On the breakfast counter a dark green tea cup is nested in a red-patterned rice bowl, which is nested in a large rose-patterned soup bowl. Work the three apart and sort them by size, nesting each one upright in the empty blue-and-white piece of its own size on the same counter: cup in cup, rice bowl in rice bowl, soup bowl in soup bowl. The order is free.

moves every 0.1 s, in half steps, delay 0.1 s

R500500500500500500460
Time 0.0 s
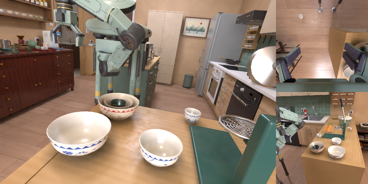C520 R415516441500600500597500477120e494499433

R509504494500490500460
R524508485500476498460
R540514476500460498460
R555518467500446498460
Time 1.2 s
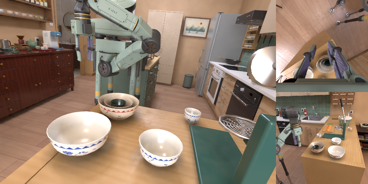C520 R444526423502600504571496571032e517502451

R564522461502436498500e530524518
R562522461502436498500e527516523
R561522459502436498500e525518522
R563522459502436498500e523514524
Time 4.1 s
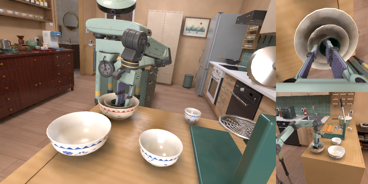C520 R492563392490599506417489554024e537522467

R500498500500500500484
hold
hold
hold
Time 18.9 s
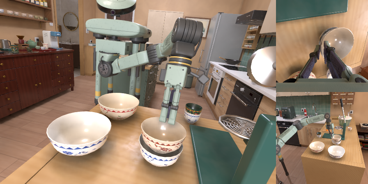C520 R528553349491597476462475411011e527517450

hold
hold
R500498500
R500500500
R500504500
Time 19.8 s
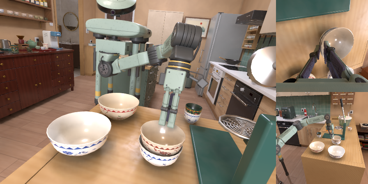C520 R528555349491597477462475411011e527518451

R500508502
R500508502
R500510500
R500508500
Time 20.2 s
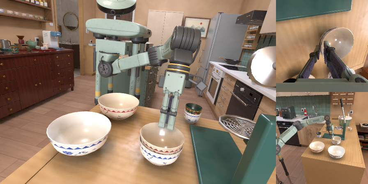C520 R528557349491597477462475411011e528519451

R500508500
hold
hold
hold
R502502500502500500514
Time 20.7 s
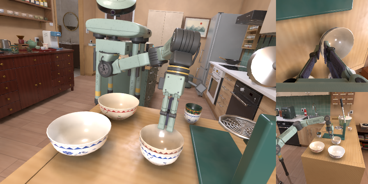C520 R528559349491597476462475411011e528520452

hold
hold
hold
hold
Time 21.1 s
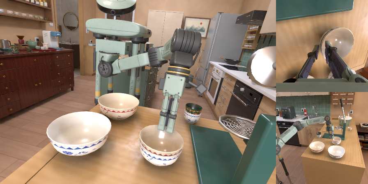C520 R528559349491597477462475411023e528520451

hold
R500492502
R502472508
R502448518
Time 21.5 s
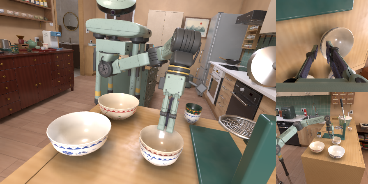C520 R528558349491597477462476411025e528519451

R497432535498502500500e506474527
R487436558498504500495e522486547
R473458579498506500500e535492573
R460478596498506502500
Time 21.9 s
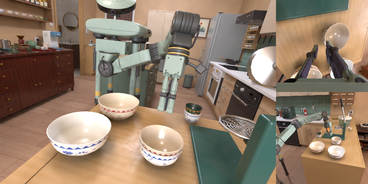C520 R527546358491597476461474412022e530515457

R453492603498508502500e540504596
R452496606498508502500e540528588
R452498606499510504500
R453498601499510504500
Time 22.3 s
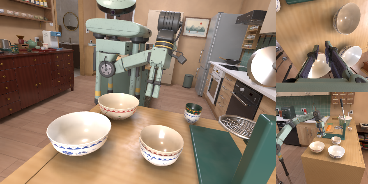C520 R518543379489596474456472415020e538517476

R451498604499510504500
R451498604499508504500
R453500603501508504500
R455506593501508504500
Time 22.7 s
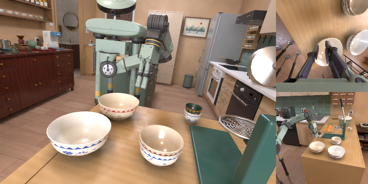C520 R509543400486595473452469418020e542520494

R459518571501508504500
R470526545
R483522518
R495512503500502502500
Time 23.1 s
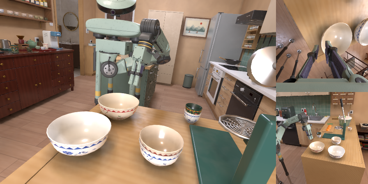C520 R502546413484595473449469420020e543524506

hold
R500502500
hold
hold
R491522494
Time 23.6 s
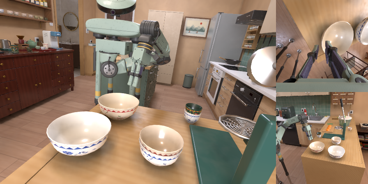C520 R501547413483595473448468420020e543525506

R484544489
R483556485
R489552486
R492542489
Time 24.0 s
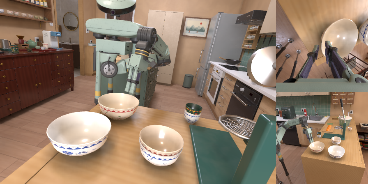C520 R499556411483595474448469420020e544527505

R495528493
R497514496
hold
R500500500
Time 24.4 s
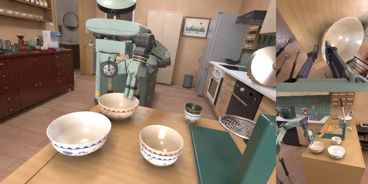C520 R498561409483595473448468420020e545529504

R500498500500500500480
hold
R500500500
hold
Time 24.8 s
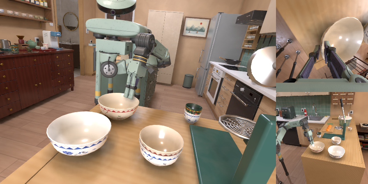C520 R498561409483595473448468420010e545529504

hold
hold
R500498500
R500484500
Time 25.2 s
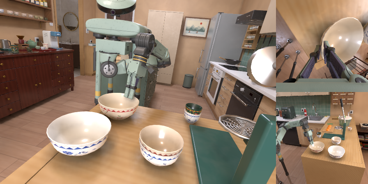C520 R498561409483595473448468420010e545529504

R500462500
R500434498
R499414496
R495406483
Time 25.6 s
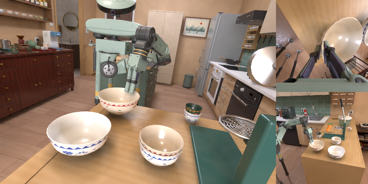C520 R498552409483595474448469420010e544525503

R487412464498502500500
R474440434
R463468409e483476405
R459488396e487504384
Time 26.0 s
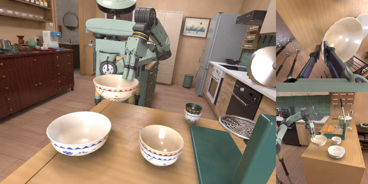C520 R494537400483595475447470420010e540515493

R458496392496502501500e481510384
R458500394e471500396
R459498396
R459498396
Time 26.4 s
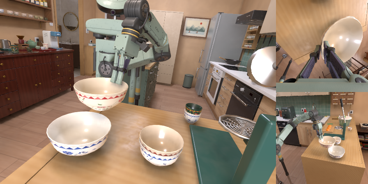C520 R485536378483595475447470421010e535514470

R462502402e460510410
R470510422496502501500e470530422
R479520445e481532447
R490520469
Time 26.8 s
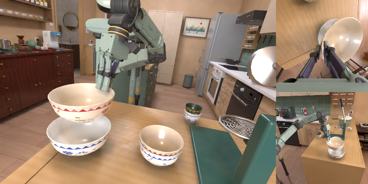C520 R478538361483595475446470421010e526515451

R496512489
hold
R502500500
hold
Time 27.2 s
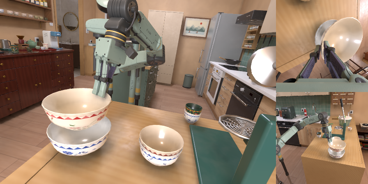C520 R477540358483595474446469422010e525518448

R500498500498500502500
R500500502496500503500
R503518504
R503538505495498503500
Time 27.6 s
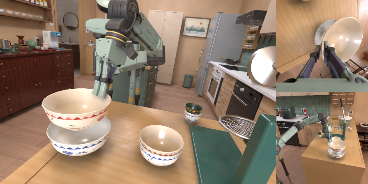C520 R477541358482595474446468422010e525518448

R503550505495498503500
R505548507495498503500
R503542505
R503534504
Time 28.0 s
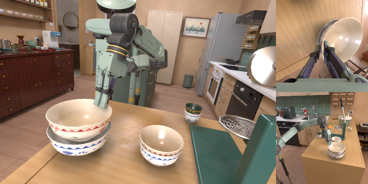C520 R478551359482594471448466422010e530523451

R500524500498500500500
R502518500
hold
R500502502
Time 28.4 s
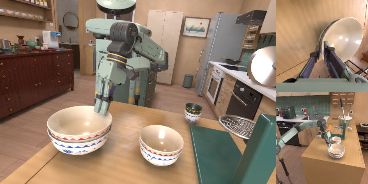C520 R478556359482594470448465422010e531526452

hold
hold
R502498502500500500513
hold
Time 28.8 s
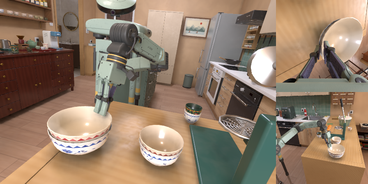C520 R478556359482594471448465422010e531526452

hold
R500500500
hold
hold
